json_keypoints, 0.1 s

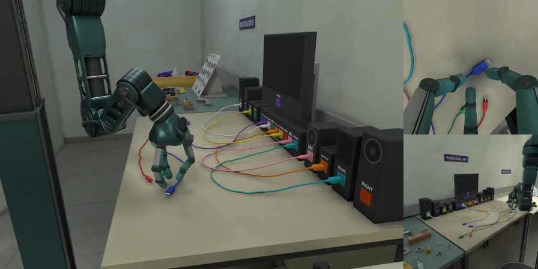R 226 -259 884, 0 0 -100, -95 33 0, 31, tips 0 -17 152, 33 19 153, -14 8 152. Base. Camera 42 -922 1210, 36 88 -30, 92 -38 -3
{"arm": {"points": [226.3, -258.9, 1004.3, 250.3, -267.4, 884.3, 202.3, -250.9, 884.3], "thumb": [0.0, -16.8, 152.2], "index": [33.0, 19.1, 152.6], "middle": [-13.9, 8.0, 152.4]}, "base": [0.0, 0.0, 0.000]}

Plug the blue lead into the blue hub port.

{"arm": {"points": [224.5, -264.5, 1002.3, 249.0, -271.1, 882.3, 199.9, -258.4, 882.3], "thumb": [0.0, -16.9, 152.2], "index": [33.2, 19.5, 152.7], "middle": [-14.0, 8.6, 152.5]}}
